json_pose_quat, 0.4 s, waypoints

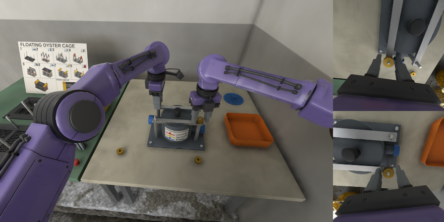R 539 -125 143, 0 0 -100, 18 -98 0, 40. L 636 43 143, 0 0 -100, -99 11 0, 40. Base. Camera 134 0 556, 74 1 -68, 1 -100 0
{"right": {"position": [0.539, -0.125, 0.143], "rotation": [0.002, -0.996, -0.093, -0.001], "gripper": 0.040}, "left": {"position": [0.636, 0.043, 0.143], "rotation": [0.002, 0.665, -0.747, -0.001], "gripper": 0.040}, "base": [0.000, 0.000, 0.000]}

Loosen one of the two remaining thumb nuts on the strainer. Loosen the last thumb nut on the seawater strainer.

{"right": {"position": [0.538, -0.126, 0.143], "rotation": [0.001, -0.896, 0.443, -0.001]}, "left": {"position": [0.636, 0.042, 0.143], "rotation": [0.001, 0.174, -0.985, 0.004]}}
